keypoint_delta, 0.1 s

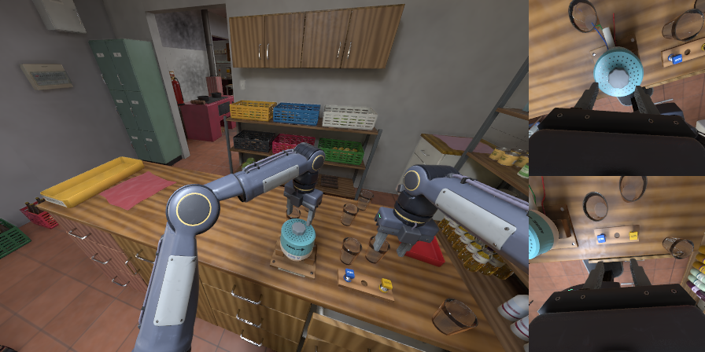R 342 430 300, 0 100 0, 95 0 -30, 47. L 119 440 432, 0 100 0, 75 0 -66, 66. Base. Camera 665, 0 54 84, 100 0 0

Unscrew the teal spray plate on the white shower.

R500500500 L503502500499500498504501504 B500500500
